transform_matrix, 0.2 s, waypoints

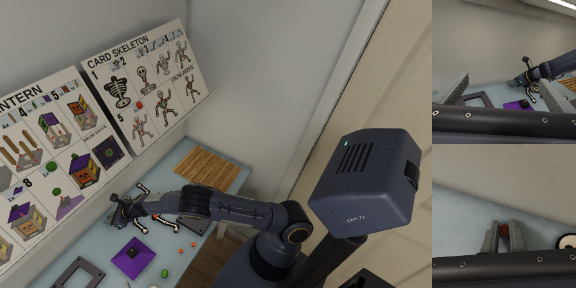R 679 98 15, 64 38 -67, 51 -86 0, 15. L 361 307 246, 92 -39 -7, -38 -92 6, 110. Base. Camera 68 346 1053, 36 -61 -70, -81 -58 10
right matrix: 0.578 0.508 0.639 0.679 0.338 -0.861 0.379 0.098 0.743 -0.003 -0.669 0.015; gripper: 0.015
left matrix: 0.089 -0.384 0.919 0.361 0.031 -0.921 -0.388 0.307 0.996 0.063 -0.071 0.246; gripper: 0.110
base: 0.000 0.000 0.000

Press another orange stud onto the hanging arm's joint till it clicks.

right matrix: 0.584 0.493 0.645 0.673 0.329 -0.870 0.367 0.094 0.742 -0.003 -0.670 0.026; gripper: 0.000
left matrix: 0.088 -0.384 0.919 0.361 0.030 -0.921 -0.387 0.307 0.996 0.061 -0.070 0.246
